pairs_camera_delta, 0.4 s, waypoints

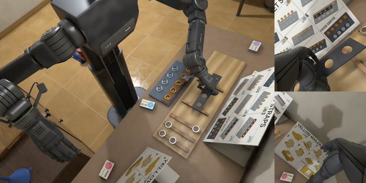R -209 146 541, 17 51 84, 72 52 -46, 81, tips 13 -10 103, 18 89 104, 3 90 105, -11 90 102, -24 88 86. L 346 3 918, 17 51 84, -77 -46 44, 25, tips 13 -14 91, 13 -67 91, 6 -37 54, -8 -35 49, -18 -34 44. Base. Camera 1690, -17 -51 -84

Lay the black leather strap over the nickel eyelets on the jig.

R: position x=+0 y=+0 z=+0 rotation rx=-0.1 ry=+0.0 rz=+0.0 | L: position x=-102 y=-62 z=+54 rotation rx=+0.1 ry=-0.2 rz=+0.1 grip=-15 thumb thumb_x=+0 thumb_y=-6 thumb_z=-1 index index_x=+1 index_y=+7 index_z=-2 middle middle_x=+0 middle_y=-1 middle_z=-1 ring ring_x=+0 ring_y=-1 ring_z=-1 little little_x=+0 little_y=-1 little_z=-1 | base forward=+0 left=+0 turn_left=+0.0
